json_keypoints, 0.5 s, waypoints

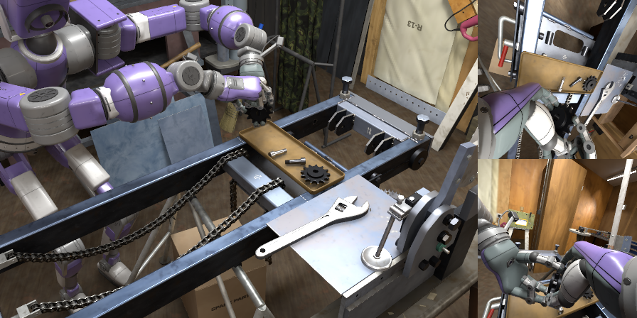R 573 285 944, 0 51 -86, 74 58 34, 35, tips 15 13 124, 14 82 125, 7 45 64, -10 43 56. L 573 293 931, 61 -79 0, -8 -7 99, 68, tips 15 -5 124, 24 -88 125, 6 -89 125, -10 -41 66. Base. Camera 1203 -507 1555, -52 60 -61, 76 65 -1
{"right": {"points": [574.0, 224.3, 1047.6, 552.9, 269.6, 935.1, 594.0, 301.4, 953.7], "thumb": [14.9, 13.4, 124.2], "index": [14.4, 81.9, 125.4], "middle": [6.6, 45.0, 63.9], "ring": [-10.0, 43.2, 56.2]}, "left": {"points": [500.5, 388.1, 931.3, 569.6, 289.8, 975.1, 577.0, 295.7, 887.1], "thumb": [15.2, -5.0, 124.0], "index": [23.6, -88.0, 125.3], "middle": [6.1, -88.9, 124.8], "ring": [-10.0, -40.5, 65.5]}, "base": [0.0, 0.0, 0.000]}

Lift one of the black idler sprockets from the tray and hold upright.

{"right": {"points": [575.8, 221.8, 1049.8, 560.5, 271.6, 939.9, 590.4, 294.6, 953.4], "thumb": [16.0, 34.3, 120.4], "index": [16.5, 61.0, 122.4], "middle": [6.6, 45.1, 63.8], "ring": [-10.0, 43.2, 56.1]}, "left": {"points": [482.0, 426.5, 937.2, 542.6, 320.1, 974.0, 553.4, 332.8, 887.5], "thumb": [15.1, -5.1, 124.0], "index": [23.6, -87.6, 125.4], "middle": [6.6, -88.4, 124.9], "ring": [-10.0, -40.5, 66.1]}, "base": [0.2, 0.0, 0.000]}
